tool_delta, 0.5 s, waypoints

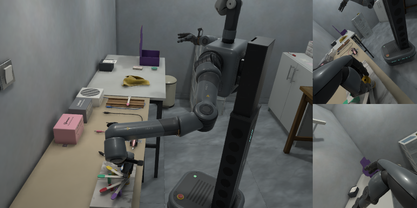R 188 433 1853, -96 26 13, 11 -10 99, 96, tips 17 -13 122, 29 106 123, 6 107 125, -18 107 121. L -81 748 801, -1 100 0, -15 -1 -99, 19, tips 16 -28 123, 25 -63 125, 6 -64 124, -14 -43 57. Camera 818, 2 46 89, 100 -5 0

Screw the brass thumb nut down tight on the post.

R500501500 L499501499501501586485t502483495i499510497m500506498r500500500
